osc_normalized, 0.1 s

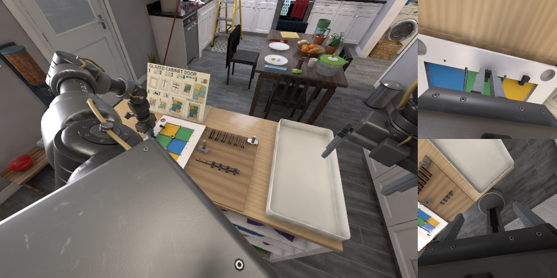R 456 -24 1305, 0 0 -100, 0 -100 0, 110. L 262 720 937, 0 0 -100, 88 47 0, 13. Base. Head 48 50. Camera 102 58 1616, 43 48 -77, 74 -67 0

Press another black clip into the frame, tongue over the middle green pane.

[0.000, 0.000, 0.000, 0.000, 0.000, 0.000, -1.00, 0.000, 0.005, -0.011, 0.000, 0.000, 0.000, 1.00, 0.000, 0.000, 0.000, 0.000, 0.000]
